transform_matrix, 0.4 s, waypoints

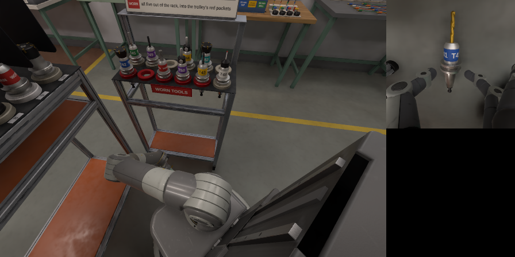R 500 -15 95, -2 6 -100, -91 -41 0, 61, tips 0 -43 176, 30 125 157, 0 41 178, -30 125 157. Base. Head -40 52. Camera -3 108 1290, 47 -40 -79, -64 -77 0
matrix: 0.412 -0.911 -0.021 0.500 -0.909 -0.412 0.057 -0.015 -0.060 -0.004 -0.998 0.095; gripper: 0.061; thumb: 0.000 -0.043 0.176; index: 0.030 0.125 0.157; middle: 0.000 0.041 0.178; ring: -0.030 0.125 0.157
base: 0.000 0.000 0.000
head: -0.699 0.908

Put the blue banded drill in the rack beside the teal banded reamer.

matrix: 0.417 -0.907 -0.054 0.511 -0.898 -0.421 0.127 -0.041 -0.138 -0.004 -0.990 0.053; gripper: 0.062; thumb: 0.000 -0.044 0.176; middle: 0.000 0.042 0.178
